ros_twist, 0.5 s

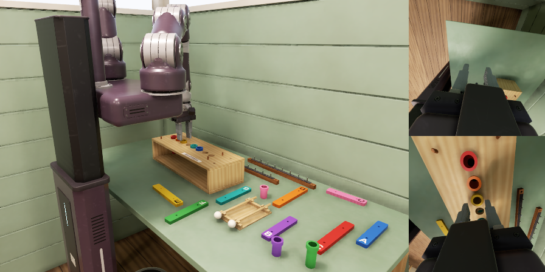R 336 94 896, 2 0 -100, 100 -6 2, 37. L 141 446 1015, 0 0 -100, 100 -6 0, 37. Base. Camera -427 -946 1298, 62 73 -30, 76 -65 0

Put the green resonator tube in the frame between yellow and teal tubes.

right_twist: {linear: {x: -0.024, y: -0.121, z: 0.019}, angular: {x: 0.00, y: 0.00, z: 0.00}}
right_gripper: {position: 0.037}
left_twist: {linear: {x: 0.000, y: -0.001, z: 0.000}, angular: {x: 0.00, y: 0.00, z: 0.00}}
left_gripper: {position: 0.037}
cmd_vel: {linear: {x: 0.000, y: 0.000}, angular: {z: 0.000}}
